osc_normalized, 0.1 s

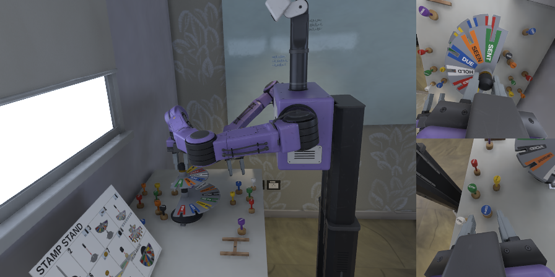R 299 -229 93, -18 63 -75, 96 27 0, 49. L 504 3 228, 0 0 -100, 100 2 0, 31. Base. Camera 185 1148 730, 17 -94 -31, -99 -15 -7

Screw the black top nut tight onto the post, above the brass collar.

[0.000, 0.000, 0.000, 0.000, 0.000, 0.000, -0.05, -0.001, 0.002, -0.001, 0.000, 0.000, 0.000, 1.00, 0.000, 0.000, 0.000]
